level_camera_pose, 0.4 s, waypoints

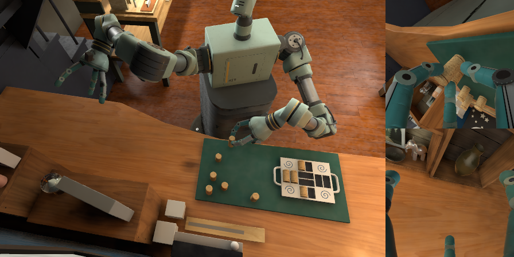R -411 582 493, -41 49 -77, -88 2 48, 142, tips 0 -82 147, 71 41 147, -71 41 147. L 130 778 392, -71 70 -4, 70 71 -8, 27, tips 0 26 147, 17 -9 148, -17 -9 148. Base. Camera 849, -5 87 50, 100 5 0
R397646373459549423412502548142t500500500i500500500m500500500 L532695348429570496570571492027t500500500i500500500m500500500 B500500500

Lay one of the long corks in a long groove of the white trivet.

L547687337431572499547545424012i490502496m509502497
